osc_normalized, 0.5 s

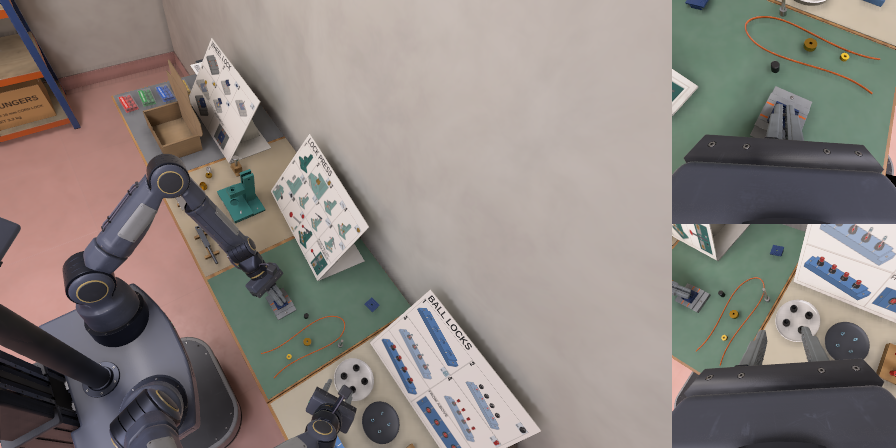R 479 -369 152, 58 33 -74, 50 -86 0, 50. L 495 -32 31, 23 -67 -71, -94 -33 0, 4. Base. Camera 254 -442 1253, 39 39 -84, 82 -55 12

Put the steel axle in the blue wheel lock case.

[0.000, 0.000, 0.000, 0.000, 0.000, 0.000, 0.09, 0.003, -0.002, 0.001, 0.003, 0.005, -0.001, 0.72, 0.000, 0.000, 0.000]
